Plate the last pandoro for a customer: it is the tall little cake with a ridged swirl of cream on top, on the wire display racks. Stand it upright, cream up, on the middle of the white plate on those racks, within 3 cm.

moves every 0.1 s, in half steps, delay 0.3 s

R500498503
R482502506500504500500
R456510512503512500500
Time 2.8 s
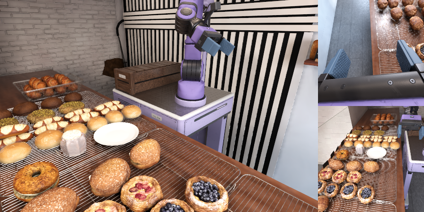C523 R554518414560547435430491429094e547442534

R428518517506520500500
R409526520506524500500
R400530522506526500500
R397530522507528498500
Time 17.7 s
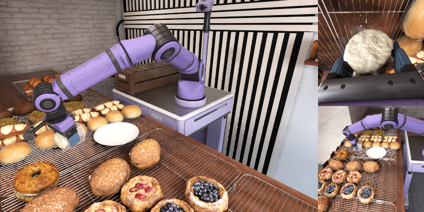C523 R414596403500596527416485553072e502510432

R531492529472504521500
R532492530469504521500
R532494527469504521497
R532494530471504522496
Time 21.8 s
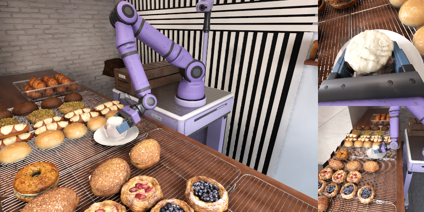C523 R448602434427536442438500579069e457489498

R502494504
R505474507
R508450509501500498500
R511436512506500492500
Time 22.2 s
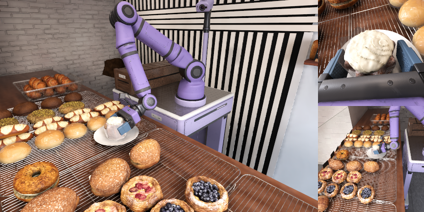C523 R448602434427536442438500578094e457489498

R512430510513500485500
R511428509516500482500
R508428509516500482500
R508428509516500482500
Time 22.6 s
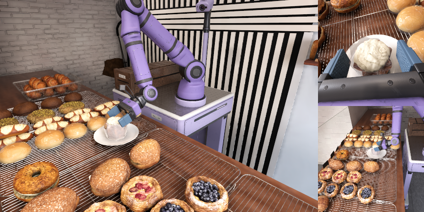C523 R450591436428541443438500579094e465478502

R506432508514500483500
R505458504509500489500
R502484504504500495500e522488511
R500498503
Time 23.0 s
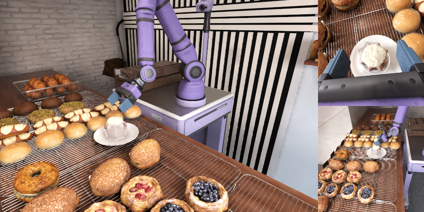C523 R451576437435556449438500579094e491457511

hold
hold
hold
hold
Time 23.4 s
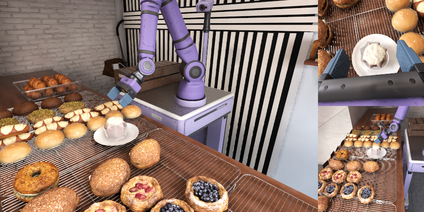C523 R452572437437560451438500579094e500452514

R499500502
hold
hold
hold
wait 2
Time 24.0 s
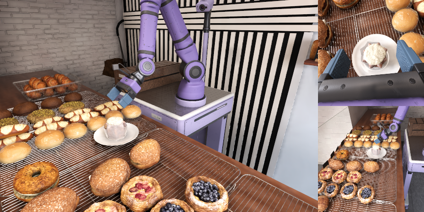C523 R452572437437560451438500579094e499453514

hold
hold
hold
hold
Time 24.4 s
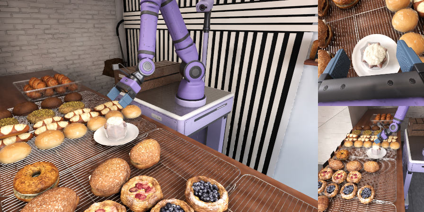C523 R452572437437560451438500579094e499453514

hold
hold
hold
hold
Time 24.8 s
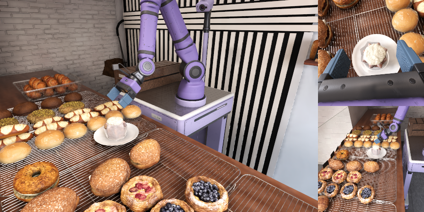C523 R452572437437560451438500579094e499453514

done
